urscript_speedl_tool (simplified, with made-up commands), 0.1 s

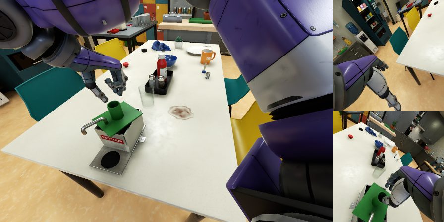R -153 202 286, 0 100 2, 59 -2 80, 27, tips 15 26 125, 24 68 125, 6 68 125, -10 40 66. L -417 164 7, 0 100 0, 67 0 -74, 96, tips 15 12 123, 21 -106 124, 4 -106 125, -13 -107 122. Base. Head -42 43. Camera 399, 0 68 73, 100 0 0

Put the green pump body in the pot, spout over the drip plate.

right: speedl(in_tool([0.002, -0.008, 0.040, 0.03, -0.01, -0.47]), a=5)
right: rq_move(122)
right: set_thumb([0.000, -0.011, 0.000])
right: set_index([0.000, 0.013, 0.000])
right: set_middle([0.000, 0.011, 0.000])
right: set_ring([0.000, 0.000, 0.000])
left: speedl(in_tool([0.000, 0.000, 0.000, 0.00, 0.00, 0.00]), a=5)
left: rq_move(0)
left: set_thumb([0.000, 0.000, 0.000])
left: set_index([0.000, 0.000, 0.000])
left: set_middle([0.000, 0.000, 0.000])
left: set_ring([0.000, 0.000, 0.000])
set_base([0.000, 0.000, 0.00])
set_head([0.00, 0.00])
